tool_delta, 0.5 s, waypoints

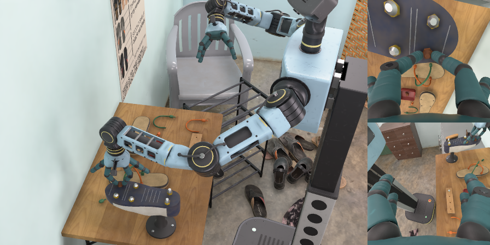R 126 924 1420, -1 51 -86, -97 19 13, 112, tips 19 -66 131, 19 66 131, -19 66 131, -19 -66 131. L -217 1156 1016, 0 100 0, -100 0 1, 12, tips 19 11 132, 19 -17 133, -19 -94 113, -19 94 113. Base. Camera 1341, 0 66 75, 100 0 0

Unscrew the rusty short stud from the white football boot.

R501500501 L516517502500501342488t500492497i500507498m500500500r500500500 B500500500
